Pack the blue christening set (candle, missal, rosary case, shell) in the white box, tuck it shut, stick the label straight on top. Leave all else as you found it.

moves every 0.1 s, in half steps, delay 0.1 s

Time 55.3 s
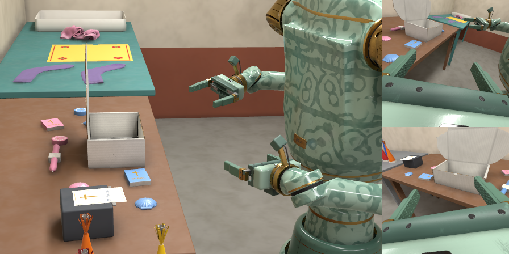C519 R510622695422511438437482576110e619606700 L535626575452510587588502548110e634625532

hold
R500492500e502490506 L500492500e502484476
R500478500e505472515 L500478500e503456444
R502464499e507456521 L502464499e500432430
R503458501e508450523 L504458499e499426437
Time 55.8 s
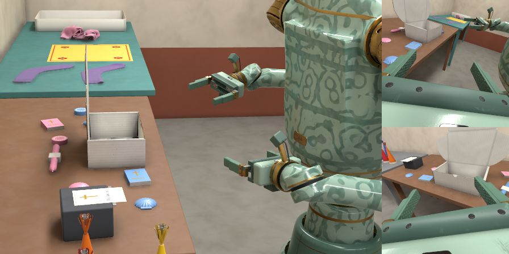C519 R510617695422511438437482576110e620601702 L535621575453510587588502547110e634617523

R501462502e507454519 L502464499e495434451
R498476501e504468516 L500476500e493448458
Re501484510 L500492500e494472470
L499500498
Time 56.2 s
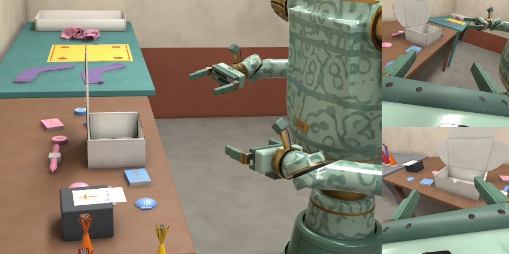C519 R510612695422511438437482576110e621594706 L535616575452510587588502548110e633606514

hold
hold
hold
Le499492490
Le491478469
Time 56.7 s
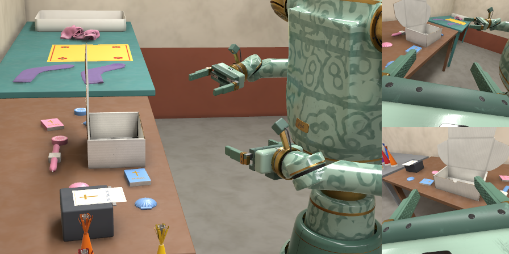C519 R510612695422511438437482576110e621594706 L535616575452510587588502548110e632605513

L502500499e486468454
Le482464451
Le481464458
Re503486514
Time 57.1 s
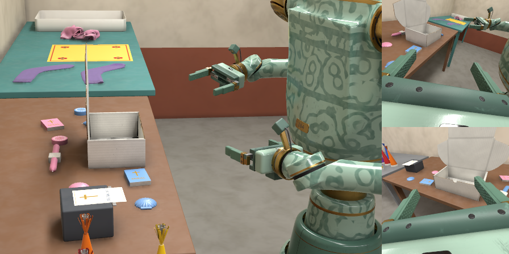C519 R510612695422511438437482576110e621594706 L535616575452510587588502548110e629598503

Re505470532 Le494490489
Re503462544
R497498499500500500475e500464540 L497496499500498500475
R481488483495500504500e488490526 L487480492505492502500
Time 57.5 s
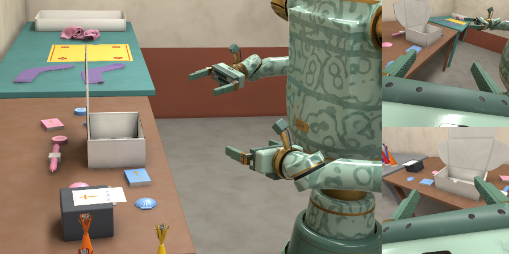C519 R510612695422511438437482576110e621587714 L535616575452510587588502548110e628597502

R463474467489498510500e471522508 L471460483509484507500
R444462450484496514500 L456446471512474509500
R433454439480496516500 L448438461513468508500
R431448431476496515500 L448440455514464503500
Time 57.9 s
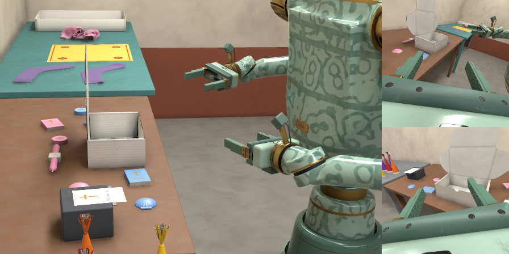C519 R501606687423500436437484576085e613595714 L528608570440502580580503560085e630598504

R434444428475496513500 L450448450515462499500
R440444428476494509500 L456462443513462493500
R443442425477494506500 L462472441509462490500
R448444421475494502500 L468484441508464487500
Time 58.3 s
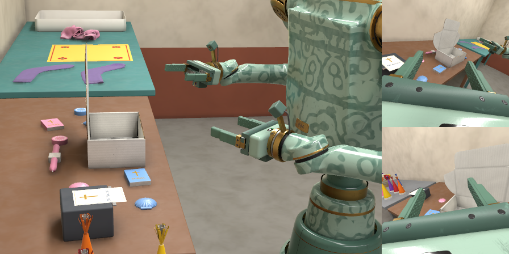C519 R487595672426482435435493576085e599605712 L518598559421497561562495579085e630596502

R451446416476492498500 L473494442505464483500
R456450412478490493500 L479502442504466482500
R461454410481490490500 L487510439501466478500
R467464403487488481500 L495520438498468475500
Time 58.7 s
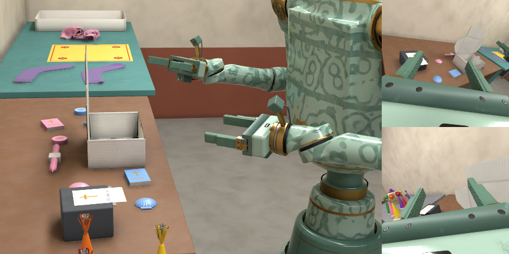C519 R477584654430473434430507572085e582609713 L513597547408506540539485591085e626581490

R476474398491488476500 L502526440495470474500
R485494404501490472500e365422580 L508530444494470472500
R495514415508490469500e359404570 L515532446494472470500
R502536435518492466500e375400553 L523536447491474469500
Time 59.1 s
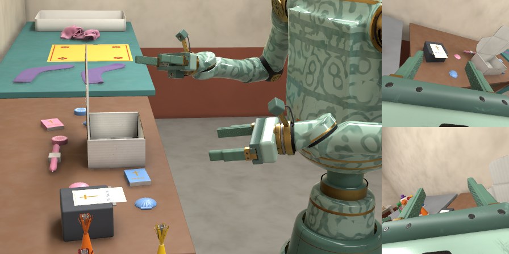C519 R473580633431482430428522565085e555596727 L514602534405525518514483597085e625571485

R506546457523496469500 L529536449491476469500
R508552476528500473500 L535536449489478470500
R509556490531502474500 L539534454489480468500
R510558505532504476500 L543532455489480468500
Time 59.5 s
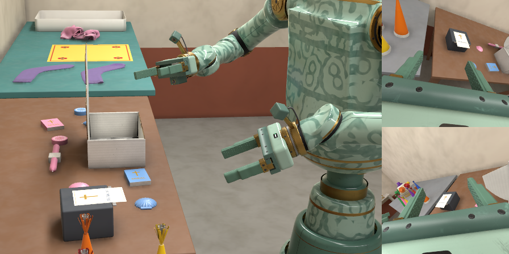C519 R474590624431508428432527568085e538581731 L520610524411546500494489599085e626565484

R512558515532504478500 L545530459489482470500
R513556525533506480500 L537522468491488476500
R512554534534508482500 L528514477493492481500
R511552543534508483500 L515508488
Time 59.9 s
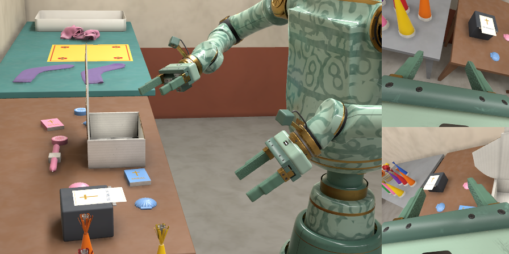C519 R476602628431535436439519577085e534574732 L528616516423562487482498598085e628561483

R511550549533508484500 L506502498
R511546554531510485500
R511538555529510487500
R510530545526508489500
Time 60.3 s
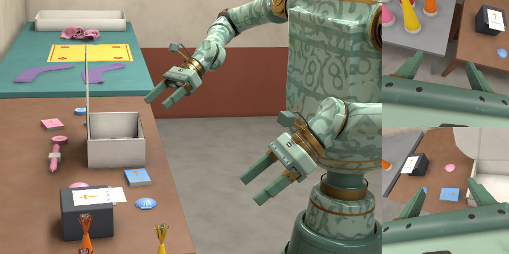C519 R478613639433556452446507584085e533568735 L530617515425564485481500598085e628561483

R508520533518506491500
R504510518
hold
hold
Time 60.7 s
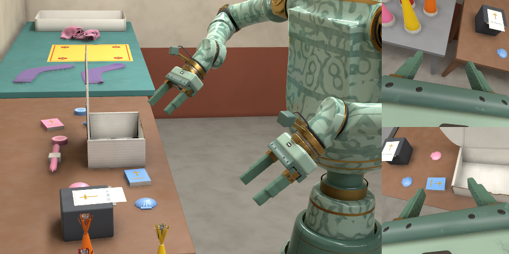C519 R479616645434564460449500586085e533567735 L530617515425564485481499598085e628561483

R500500500
hold
B502494498
B505485494
R497502503500500500500 B508474489
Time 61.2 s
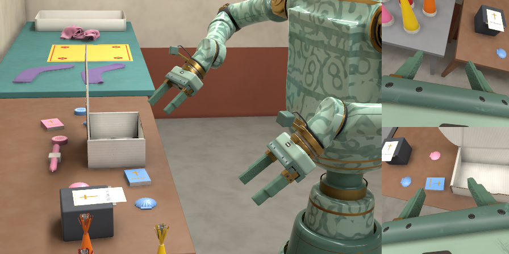C519 R478616647434564461449500586085e532567738 L528617517424564486481499598085e625561485

L497498503497498499500 B510463485
B513455482
L501498502500500500500 B515447479
R499500503 L499500503 B517441476
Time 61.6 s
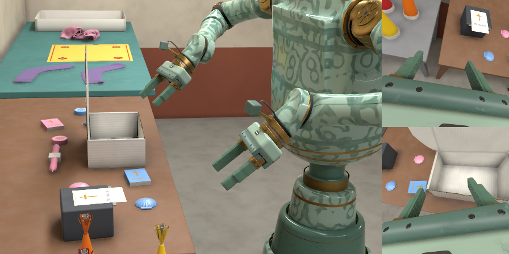C519 R468616670432564465454500589085e527567757 L511616537424564489486500599085e607561500

B518436474
B518434473
B518436474
B518437475
